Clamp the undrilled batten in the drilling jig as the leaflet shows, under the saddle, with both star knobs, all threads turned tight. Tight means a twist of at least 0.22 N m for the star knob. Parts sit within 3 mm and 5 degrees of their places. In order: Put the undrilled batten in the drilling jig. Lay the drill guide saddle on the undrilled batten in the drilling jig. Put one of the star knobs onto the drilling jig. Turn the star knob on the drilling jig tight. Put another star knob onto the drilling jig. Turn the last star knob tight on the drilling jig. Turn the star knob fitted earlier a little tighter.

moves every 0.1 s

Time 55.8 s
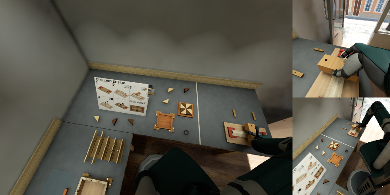C560 R697718302513580559598501478029t516515625i516574626m506545563e624599256 E553560

R500514500
R500513499
R499513499
R500510499
R500506500
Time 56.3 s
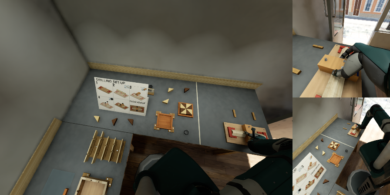C560 R697724302513580559598501478029t516515625i517574626m506545563e625606256 E553560

hold
hold
R500501499500500500500t501516498i501484497
Rt500501500i499500500
Rt500498500i500502500
Rt500497500i500504500
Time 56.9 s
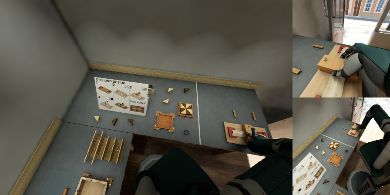C560 R697724302513580559598500478032t516513625i517575626m506545563e625606256 E553560

Rt500492500i500510500m500499503
Rt500494499i499511499m500500506
Rt499497499i497511499m500500506
Rt499501500i497508499m500500506
Rm500499505
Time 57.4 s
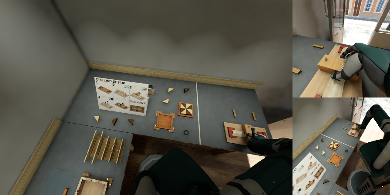C560 R697724302513580559598500478042t516507624i517584625m506544569e625606256 E553560

Rt500502500i497505499m500499504
Ri497504500
Rt500501500
R500499498i497504500m500500501
R500494498i497503500
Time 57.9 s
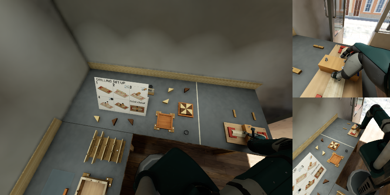C560 R696724302513580559598500478041t515509624i515587625m506543574e625606256 E553560

R501487498
R501479498i498500500
R501471500i501497500
R501462501i502496500
R488467506498497500500
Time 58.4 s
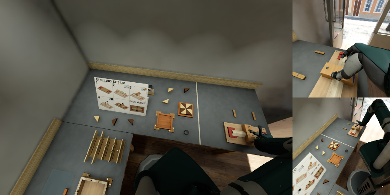C560 R696709302513580559598500478040t515509624i514585625m506543574e623594255 E553560

R465483515495491499500
R449497521492486499500
R444501521492485499500
R443501518492485498500
R442501515492484498500
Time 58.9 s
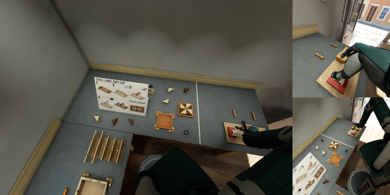C560 R669708310502587549600496503040t515509624i515585625m506543574e616583262 E553560

R441502514491483498500
R440502513491483498500
R439502510492482497500
R439502507492482497500
R439502505492481497500
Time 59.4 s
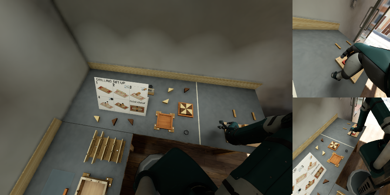C560 R638709313494594534593493535040t515509624i515585625m506543574e606576271 E553560

R438502503491481497500
R439502501492480496500
R439501498492479496500
R438502495491478496500
R438502492491477495500
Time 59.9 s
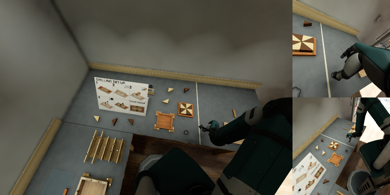C560 R606710310493599516573495569040t515509624i515585625m506543574e593572279 E553560

R439502489492476494500
R440503486492475494500
R445509484492476495500
R452520483493479495500
R466525487496485497500
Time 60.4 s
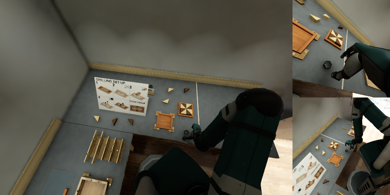C560 R579716301501600500538499592040t515509624i515585625m506543574e580575289 E553560

R483522494498493499500
R494514499
R498506500
hold
hold
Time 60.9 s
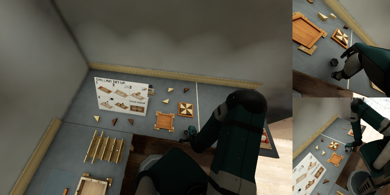C560 R577721300501600499535500594040t515509624i515585625m506543574e578583293 E553560

hold
hold
R503512511t500504500i501495500
R506523520
R505525516t500504500i500495500
R502520506t500504500i500496500
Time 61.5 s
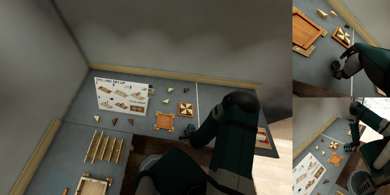C560 R578728306500600499535501594034t515513624i515580625m506543574e578589295 E553560

R500513501
R500506500t500501500
R500502500t501507499i501492499m500500498
R500501500t500502500i500497500m500501500
Ri500502500
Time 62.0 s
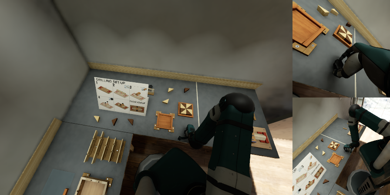C560 R578732306500600499535500594024t515519624i516573625m506543573e578593296 E553560

Rm500500501
Rt500504500i500496500
Rt500505500i500496500
Rt500505500i500496500
Rt500504500i500496500
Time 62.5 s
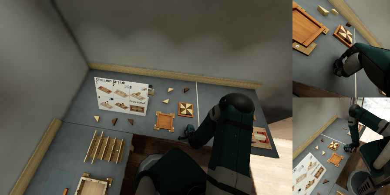C560 R578732306501600500535500594021t515522624i516572625m506543574e578593296 E553560

Rt500504500
Rt500504500i500496500
Rt500499500i499500500
Rt500506499i500494499m500500499
Rt501513497i502487497m500500497
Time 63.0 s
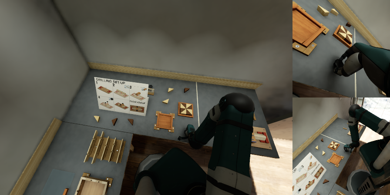C560 R578732306501600500535500594017t515525624i515569625m506543573e578593296 E553560

Rt501518495i502482495
Rm500500497
Rt501518495i502482495m500500497
Rm500500497
Rm500500497
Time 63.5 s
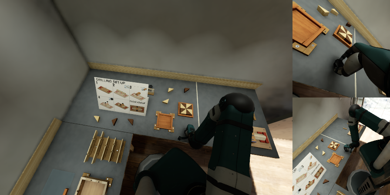C560 R578732306501600500535500594015t515526624i515568625m506543569e578593296 E553560

Rm500500497
hold
R500495500m500500497
R500474500
R500453500
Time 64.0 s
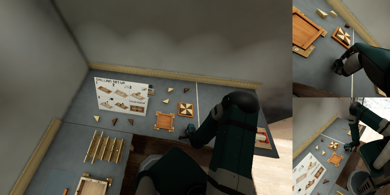C560 R578725306501600500535500594015t515526624i515568625m506544564e578588295 E553560

R500458499500500500500m500501498
R500475499
R500490500
R500497501
hold
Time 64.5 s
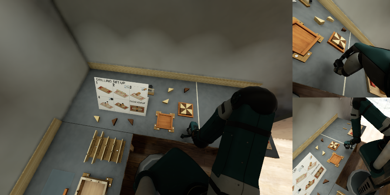C560 R578715306501600500535500594015t515526624i515568625m506544563e576575290 E553560

hold
B503500502
B512500507
B525500515
B539501523
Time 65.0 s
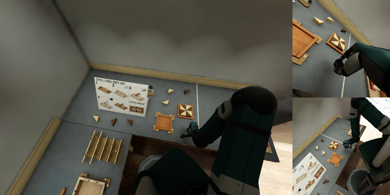C560 R579715306501600500535500594015t515526624i515568625m506544563e576575289 E553560

B549501530
R500500501 B557502534
B562502537
B564502537
B563502535
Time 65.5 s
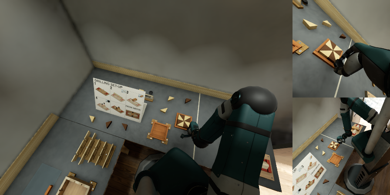C560 R578715306500600500535500594015t515526624i515568625m506544563e574575288 E553560

B559502533
B550502529
B540501523
B528501515
R500499499 B515500507
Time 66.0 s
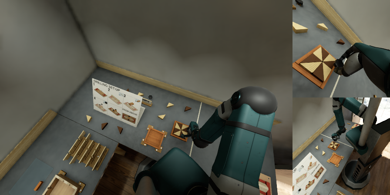C560 R578715306500600499535500594015t515526624i515568625m506544563e575575289 E553560

hold
hold
hold
hold
hold
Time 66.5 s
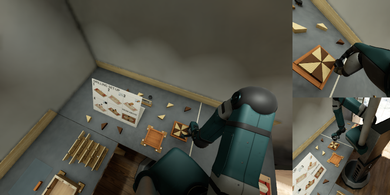C560 R578715306500600500535500594015t515526624i515568625m506544563e576575290 E553560

hold
hold
E493500
E473499
E444498
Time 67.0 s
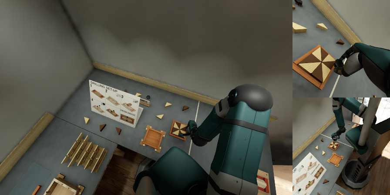C560 R574715311501600500530500596015t515526624i515568625m506544563e573575294 E549560

E412497
E383497
E360496
E346496
E341495
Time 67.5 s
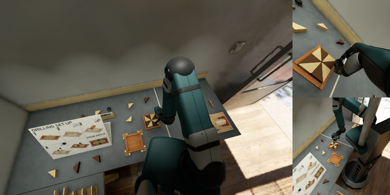C559 R520715339501600500472500596015t515526624i515568625m506544563e528575325 E516559

E345495
E358496
E380497
E409498
E444498
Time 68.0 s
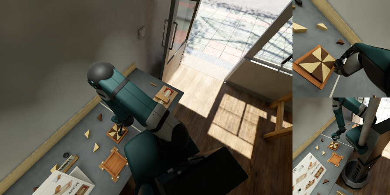C558 R445715327501600500415500553015t515526624i515568625m506544563e460575321 E474558

hold
hold
hold
hold
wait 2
R512499524500508500500
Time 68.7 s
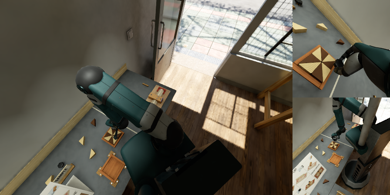C558 R436716321500600500411500545015t515526624i515568625m506544563e452576317 E469558

R523498547500516500500
R532497557500520500500
R536497556500520500500
R539497553501519500500
R541498553501519500500
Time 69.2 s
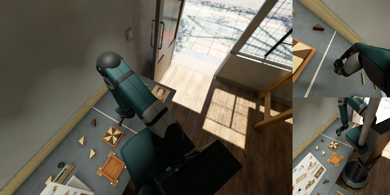C558 R450714344500600500428500569015t515526624i515568625m506544563e467574336 E469558

R542498553500519499500
R544497553500519499500
R545497551501518500500
R546497550501517500500
R547498549500516499500
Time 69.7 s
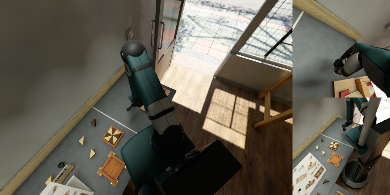C558 R473713373500600500457500590015t515526624i515568625m506544563e488572350 E469558

R549498547500516499500
R551498545501516500500
R553498542501515500500
R555498538500514499500
R554498534500513499500
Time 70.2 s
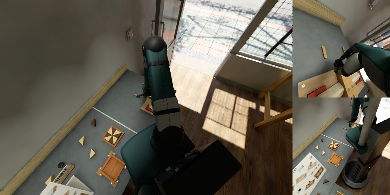C558 R498712396500600500484501599015t515526624i515568625m506544563e508572356 E469558

R541498524500510500500
R526499513500506500500
R513499505
hold
R502500500501500500500
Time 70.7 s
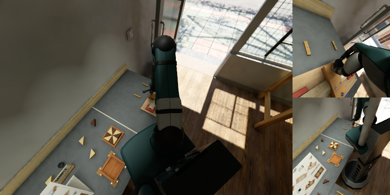C558 R510712403501600499494501600015t515526624i515568625m506544563e516573357 E469558

hold
R501500500
hold
hold
R500503499
R499507497500499500500
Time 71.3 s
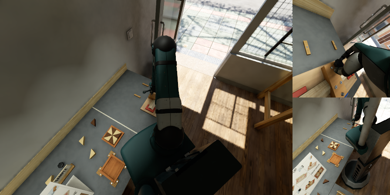C558 R510713402501600500494500600015t515526624i515568625m506544563e516573357 E469558

R499508497
R499508498
R500509499
R500509499
R500506500
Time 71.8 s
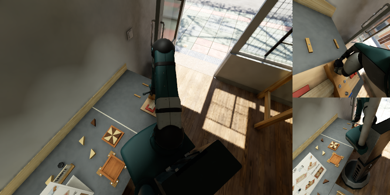C558 R510717402501600500493500600015t515526624i515568625m506544563e516577359 E469558

R500503500
hold
hold
R500502500500500500500
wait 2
Rt500509498i501491498
Rt501500500i500499500
Rt500498500i500502500
Rt500496500i500504500
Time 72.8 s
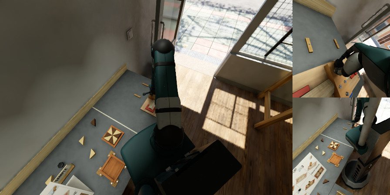C558 R510718402501600500493500600019t515524624i515570625m506544563e516578360 E469558

Rt500490500i500510500m500499503
Rt500488500i500512500m500499506
Rt500492500i500508500m500500507
Rm500500506
Rm500500505
